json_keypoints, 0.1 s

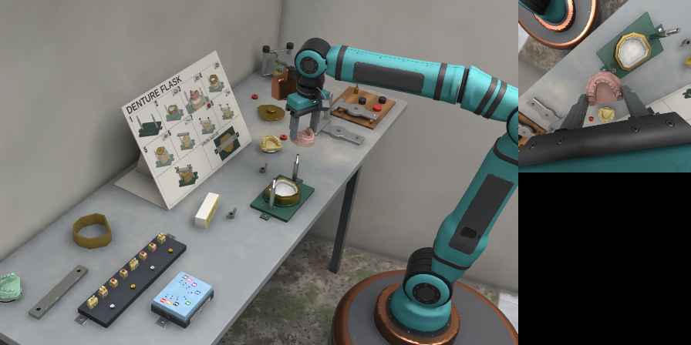R 453 197 171, 0 -1 -100, 11 99 -1, 61. Camera -508 1388 1142, 55 -59 -59, -69 -72 8
{"arm": {"points": [452.7, 198.5, 291.1, 448.7, 157.4, 171.5, 457.5, 237.4, 170.8]}}

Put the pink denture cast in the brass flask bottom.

{"arm": {"points": [436.9, 246.8, 290.1, 441.6, 211.4, 170.2, 434.6, 281.7, 170.0]}}
